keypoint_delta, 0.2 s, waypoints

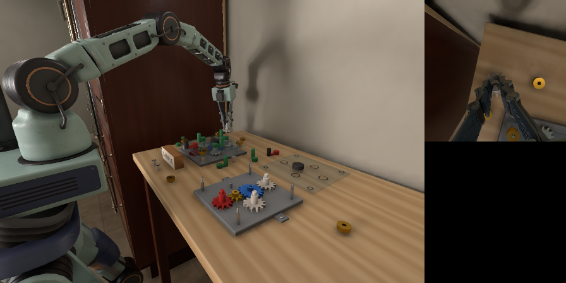R 63 264 1042, 9 99 13, 86 -1 -51, 17. Base. Camera 332, -1 32 95, 100 4 0

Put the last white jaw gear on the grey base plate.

R498457489510500495495500501 B500500500
